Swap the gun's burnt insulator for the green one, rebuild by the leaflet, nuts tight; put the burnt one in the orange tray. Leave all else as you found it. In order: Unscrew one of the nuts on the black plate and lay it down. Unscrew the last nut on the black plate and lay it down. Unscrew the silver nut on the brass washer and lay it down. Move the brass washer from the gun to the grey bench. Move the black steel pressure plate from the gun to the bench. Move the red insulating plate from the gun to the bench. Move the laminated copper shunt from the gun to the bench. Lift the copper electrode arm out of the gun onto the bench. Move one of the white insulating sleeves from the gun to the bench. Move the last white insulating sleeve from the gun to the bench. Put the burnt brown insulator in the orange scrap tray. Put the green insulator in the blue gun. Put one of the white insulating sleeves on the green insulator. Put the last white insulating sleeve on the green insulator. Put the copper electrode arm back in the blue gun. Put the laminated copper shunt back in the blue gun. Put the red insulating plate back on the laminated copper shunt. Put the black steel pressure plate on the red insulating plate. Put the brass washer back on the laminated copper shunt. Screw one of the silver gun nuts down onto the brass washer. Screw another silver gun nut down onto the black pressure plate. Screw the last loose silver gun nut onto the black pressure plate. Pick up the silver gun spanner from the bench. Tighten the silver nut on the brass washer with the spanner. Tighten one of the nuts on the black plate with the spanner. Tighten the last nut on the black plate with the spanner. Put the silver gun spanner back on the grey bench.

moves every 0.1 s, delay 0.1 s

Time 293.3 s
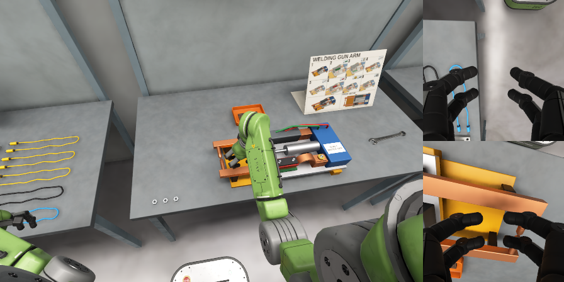C555 R526678350495599511410501457025t518480631i518520631m482520631r482480631e544637272 L359665279500600500516500401045t519531646i518469646m482469647r482531646e426624247 E491554

R439510462501475502500
R440511468501476502500
R439513476500476502500
R438515481500475502500
R437517482500475502500
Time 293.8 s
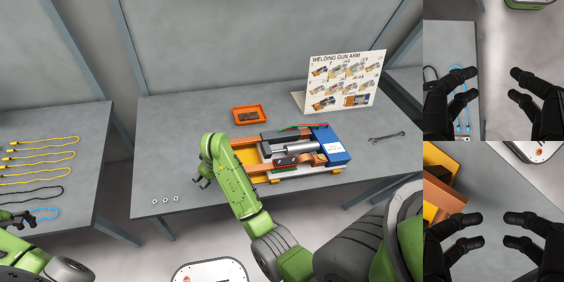C555 R491685335490599509440501420025t518480631i518520631m482520631r482480631e538639266 L359665279500600500516500401045t519531646i518469646m482469647r482531646e426624248 E491554

R437518482500475502500
R437519481500475502500
R438519481500475503500
R439519481500475503500
R440518482501476503500
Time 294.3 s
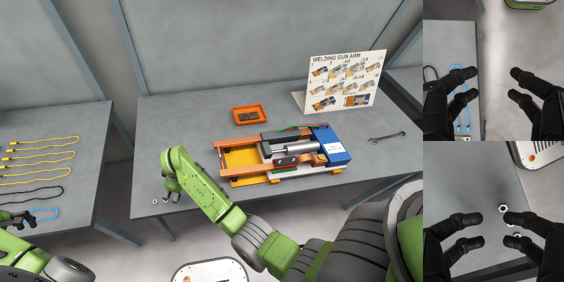C555 R462694327486599503475500403025t518480631i518520631m482520631r482480631e528638271 L359665279500600500516500401045t519531646i518469646m482469647r482531646e426624248 E491554

R442517483501477503500
R452514485500481503500
R464510489500486502500
R481505493500492502500
R494501497
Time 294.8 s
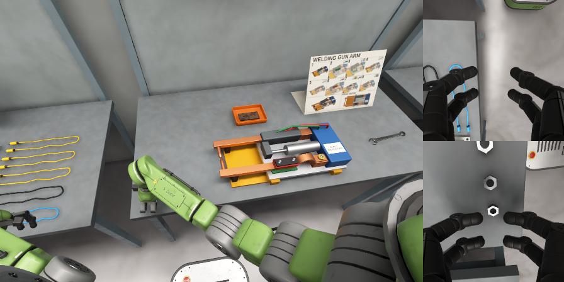C555 R438702319484599498508499400025t518480631i518520631m482520631r482480631e512633276 L359665279500600500516500401045t519531646i518469646m482469647r482531646e427624247 E491554

hold
hold
hold
hold
R500507500
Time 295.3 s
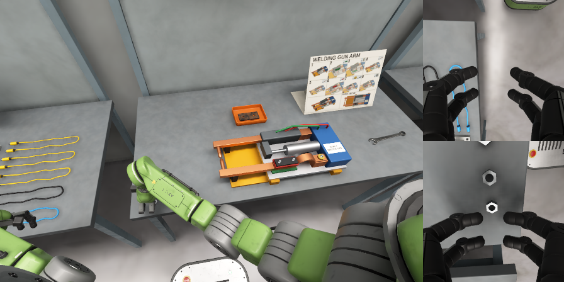C555 R437702319483598498509499400025t518480631i518520631m482520631r482480631e511633276 L359665279500600500516500401045t519531646i518469646m482469647r482531646e426624248 E491554

R500514500501499500500
R501518500
R501516499
R501509499
R502503499
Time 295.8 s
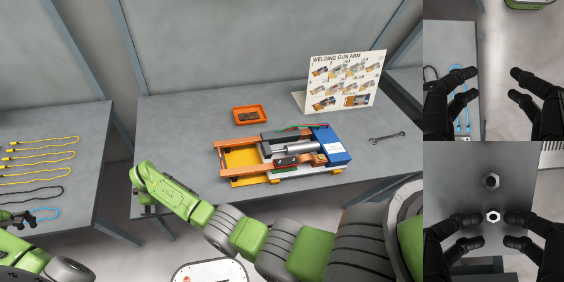C555 R437709319483599498510500400025t518480631i518520631m482520631r482480631e511633277 L359665279500600500516500401045t519531646i518469646m482469647r482531646e426624247 E491554

Re498495502
Rt500504500i500497500m500497500r500503500
Rt500506500i500495500m500495500r500505500
R501500499m500495500r500505500
Rt500503500i500495500m500495500r500505500
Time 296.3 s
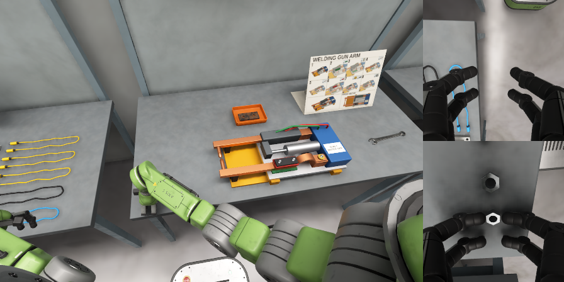C555 R437709320483599499510500400016t518485630i518517630m482517631r482483631e510633277 L359665279500600500516500401045t519531646i518469646m482469647r482531646e426624248 E491554

Rt500499500i500498500m500495500r500505500
Rt500497500i500501500m500495500r500505500
Rt500499499i500498499m500499499r500501499
Rt500502499i500495498m500497498r500503498
Rt500506498i500491497m500494496r500506496
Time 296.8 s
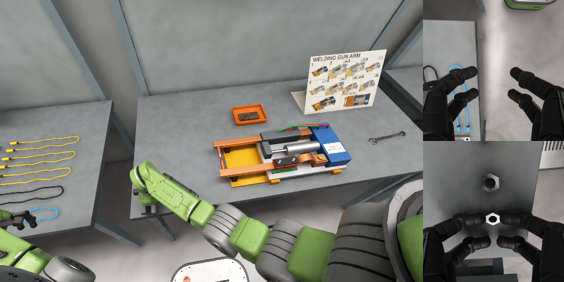C555 R437709319483599499510500400015t518484630i518515630m482511630r482489630e510633277 L359665279500600500516500401045t519531646i518469646m482469647r482531646e426624248 E491554

Rt500506498i500491497m500493497r500507497
Rt500506498
Rt500506498m500497499r500503499
R501499499i500491496
R501495499
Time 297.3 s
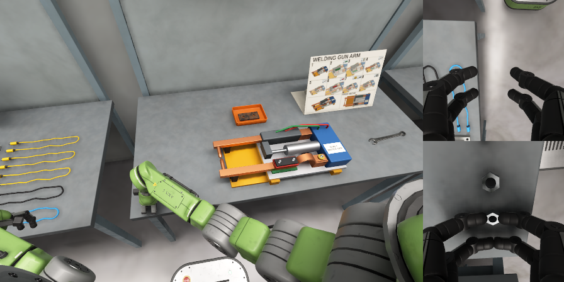C555 R437709320483598499510500400012t518485630i518514630m482506628r482493628e510633277 L359665279500600500516500401045t519531646i518469646m482469647r482531646e426624247 E491554

R502490499
R506482500500499500500
R513476502500497500500
R530475505500493500500
R548478509500489500500
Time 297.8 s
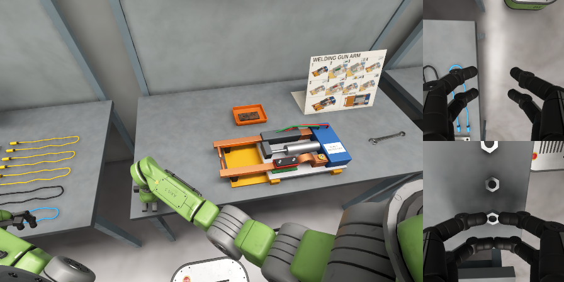C555 R441701320482598498513500401012t518485631i518513630m482506628r482493628e513633276 L359665279500600500516500401045t519531646i518469646m482469647r482531646e426624247 E491554

R560480511499486500500
R564479512499485499500
R566479512500484499500
R565479512500484499500
R565479512500484499500
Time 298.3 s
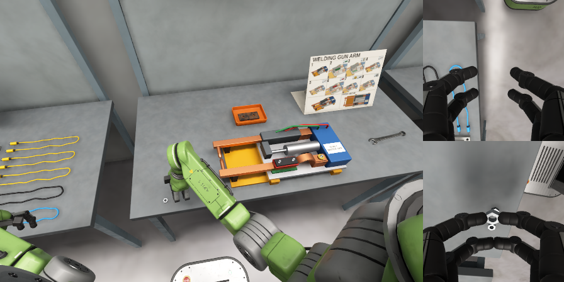C555 R474690326483598494539501408012t518485631i518513630m482506628r482493628e532636270 L359665279500600500516500401045t519531646i518469646m482469647r482531646e426624247 E491554

R565480512500485499500
R567482512500485499500
R567484513499484498500
R568486513499484498500
R568488513500484499500
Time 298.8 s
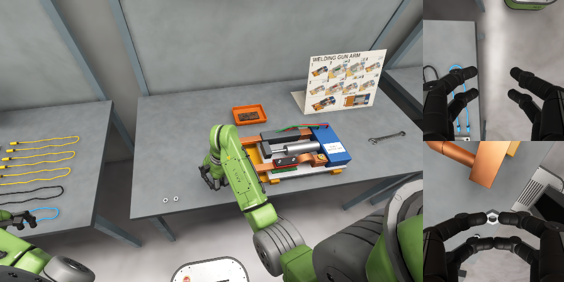C555 R507681333485598489562501422012t518485631i518513630m482506628r482493628e542632268 L359665279500600500516500401045t519531646i518469646m482469647r482531646e426624248 E491554

R568489516500485499500
R568489519500485498500
R568489515500484498500
R569490509500484499500
R570492508500484499500
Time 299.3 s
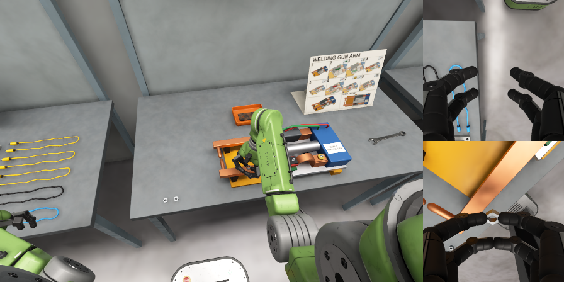C555 R541675340489598486581501441012t518485631i518513630m482506628r482493628e548624272 L359665279500600500516500401045t519531646i518469646m482469647r482531646e426624247 E491554

R570493511500485499500
R569495513500485499500
R569496514500485499500
R570497514500484499500
R570497513501484499500
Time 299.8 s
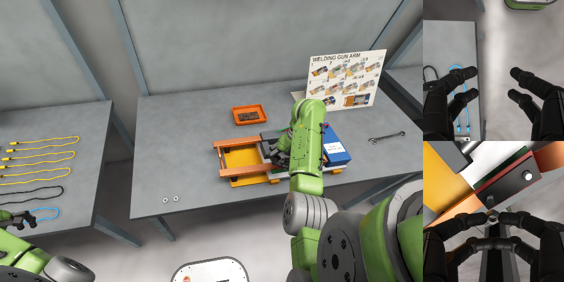C555 R575673346492598483593501464012t518485631i518513630m482506628r482493628e557616283 L359665279500600500516500401045t519531646i518469646m482469647r482531646e426624247 E491554

R569497513501485498500
R569497513501485498500
R565497512501485499500
R560497511501486499500
R546502508501490499500
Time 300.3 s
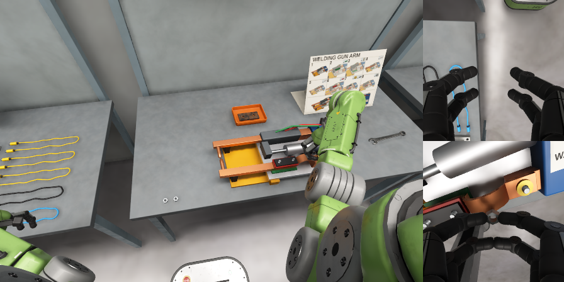C555 R608672353497598482599501489012t518485631i518513630m482506628r482493628e572608296 L359665279500600500516500401045t519531646i518469646m482469647r482531646e425624247 E491554

R529509505501494499500
R514516501501497499500
R505517500
R500512499
hold
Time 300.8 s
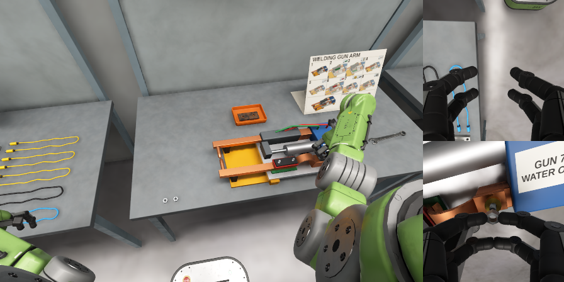C555 R616679354498598482600501495012t518485631i518513630m482506628r482493628e577609300 L359665279500600500516500401045t519531646i518469646m482469647r482531646e425624247 E491554

hold
hold
R501502499t500506496i500492496
R501504499
R501506499
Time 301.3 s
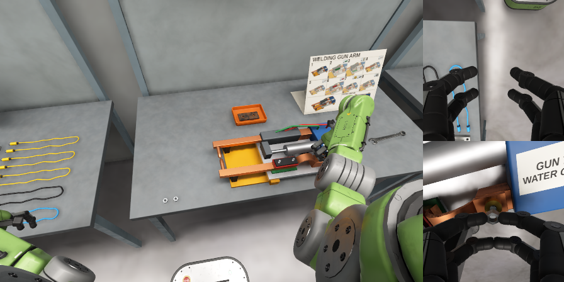C555 R616680355499599483600500495012t518486630i518514630m482506628r482493628e577610300 L359665279500600500516500401045t519531646i518469646m482469647r482531646e425624247 E491554

R501505500
hold
hold
R500499499
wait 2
R500500499
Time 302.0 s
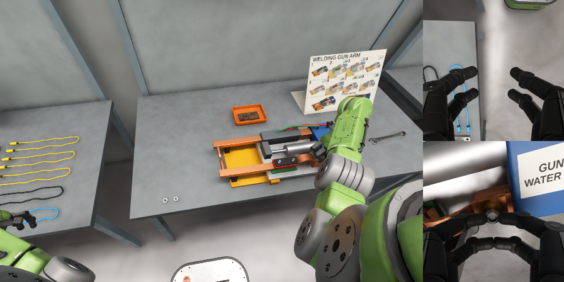C555 R616681355499599483600500495012t518485630i518513630m482506628r482493628e577610300 L359665279500600500516500401045t519531646i518469646m482469647r482531646e425624247 E491554

R500501499500505500500
R497500499500525500500
R494500500500546500500
R494501502500557500500
R494500504500559500500
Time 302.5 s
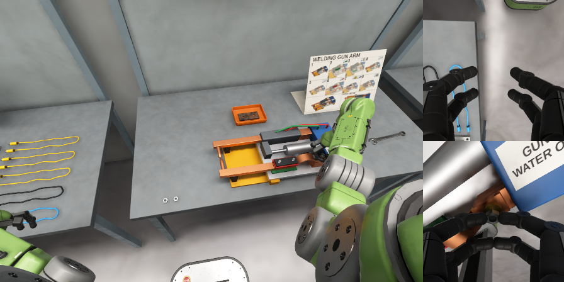C555 R614682356491599486583500445012t518485630i518513630m482506628r482493628e579612300 L359665279500600500516500401045t519531646i518469646m482469647r482531646e425624247 E491554

R495500505500559500500
R496500506500560500500
R498500506500560500500
R500500507500559500500
R502500507500559500500
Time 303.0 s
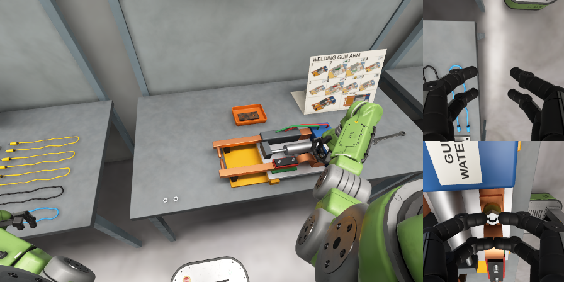C555 R612682360483599501493500400012t518486630i518513630m482506628r482493628e579620296 L359665279500600500516500401045t519531646i518469646m482469647r482531646e425624247 E491554

R503500506501560500500
R505500506501560500500
R506500505501560500500
R507500503500560500500
R508500502500559500500
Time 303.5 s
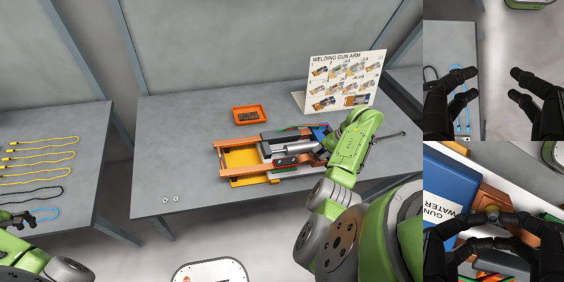C555 R614682363491599515415500448012t518486630i518514630m482506628r482493628e576626291 L359665279500600500516500401045t519531646i518469646m482469647r482531646e425624247 E491554

R508500500500559500500
R508501498501560500500
R508501497501560500500
R508500495500560500500
R507500494500559500500
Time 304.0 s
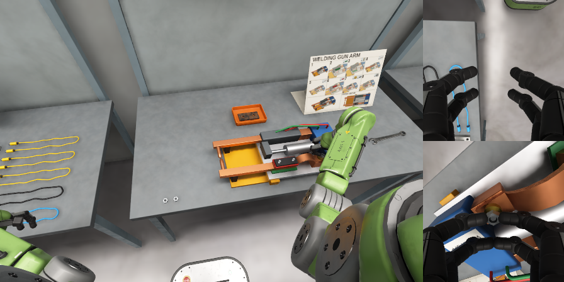C555 R619682363510598514418500557012t518486630i518514630m482506628r482493628e572630290 L359665279500600500516500401045t519531646i518469646m482469647r482531646e425624247 E491554

R506500493500559500500
R504500492500560500500
R503500491500560500500
R501500491500560500500
R500500491500559500500
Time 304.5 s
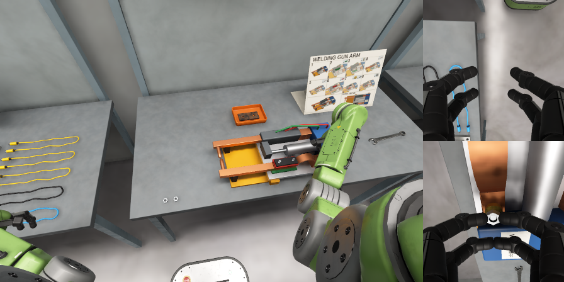C555 R621682359517599498509500600012t518486630i518514630m482506628r482493628e572629294 L359665279500600500516500401045t519531646i518469646m482469647r482531646e425624247 E491554

R498500491500559500500
R497500492500556500500t500504498i500493497m500498499r500502499
R498499495500536500500t500501500i500497499m500499500r500501500
R499498497500513500500t500499500i500501500m500501500r500499500
R500499498500500500500t500499500
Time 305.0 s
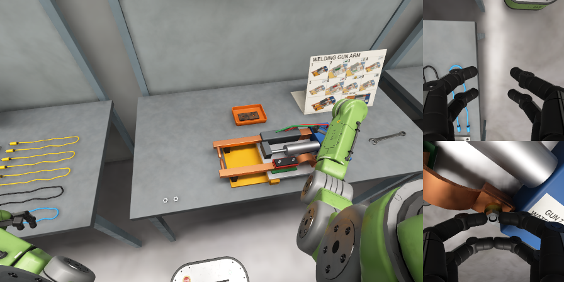C555 R620682356512598487573500568014t518485630i518514630m482507628r482493628e574627297 L359665279500600500516500401045t519531646i518469646m482469647r482531646e425624247 E491554

R501499499500493500500t500498499i500502500m500502500r500498500
R502499502500474500500i500502500m500503500r500497500
R503499505500453500500t500495500i500506500m500508501r500492501
R503499507500441500500i500506500m500510502r500490502
R502499507501439500500t500497501i500503500m500509502r500491502
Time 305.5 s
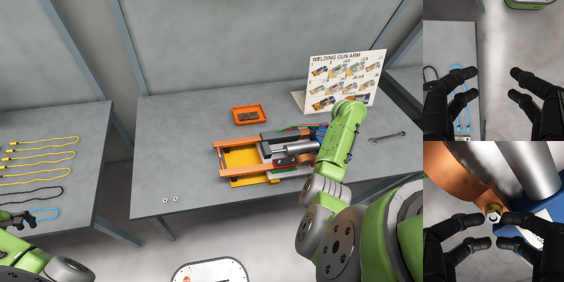C555 R621682358517598495526501597024t518480630i518520631m482514629r482486629e572629295 L359665279500600500516500401045t519531646i518469646m482469647r482531646e425624247 E491554

R500499507501439500500
R498500507500439500500m500503501r500497501
R497499507500439500500m500502501
R495499506500439500500
R493500504500438500500r500499500
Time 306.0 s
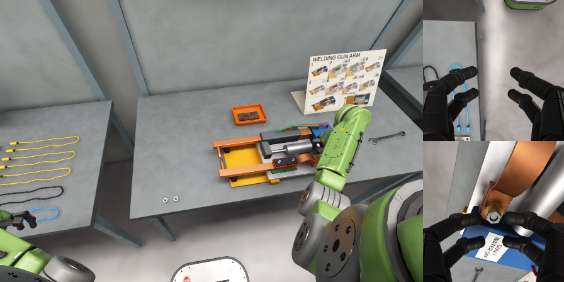C555 R620681362513599511435500576026t518479631i518521631m482520630r482480630e572630291 L359665279500600500516500401045t519531646i518469646m482469647r482531646e425624247 E491554

R493499503501439500500
R492499501501439500500
R492499499500439500500
R492499497500439500500
R492499496500439500500
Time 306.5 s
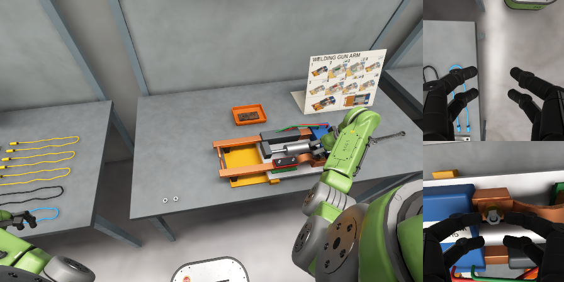C555 R615681364495599516406500467026t518479631i518521631m482520631r482479630e575628290 L359665279500600500516500401045t519531646i518469646m482469647r482531646e425624247 E491554

R493499494500439500500
R494499493500439500500
R496499492500438500500
R498499491500438500500
R499499491500438500500
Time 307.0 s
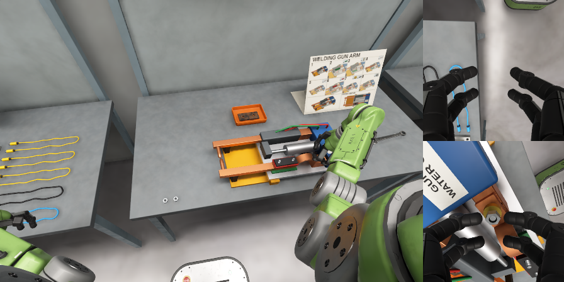C555 R612681360484599505474500403026t518479631i518521631m482520631r482479630e578623294 L359665279500600500516500401045t519531646i518469646m482469647r482531646e425624247 E491554

R500499491500439500500
R502499491500439500500
R504498492500439500500t500503500i500497500m500497500r500503500
R506498493500439500500t500505500i500495500m500495500r500505500
R506499494500442500500t500505500i500495500m500495500
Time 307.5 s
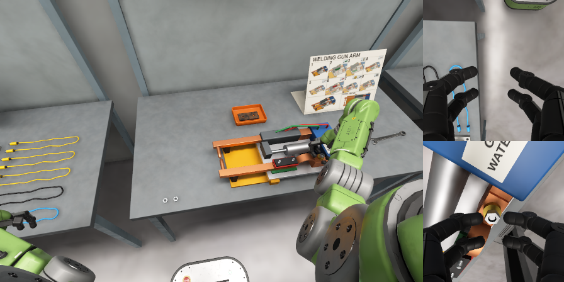C555 R614681356490599486580500440021t518482631i518519631m482518631r482482630e579614299 L359665279500600500516500401045t519531646i518469646m482469647r482531646e425624247 E491554

R504499496500462500500i500495500m500495500r500505500
Rt500498500i500495500m500495500r500505500
R501499499500498500500t500497500i500495500m500496500r500505500
R500500499t500501499i500498498m500498498r500502499
Rt500504498i500496497m500496497r500503497
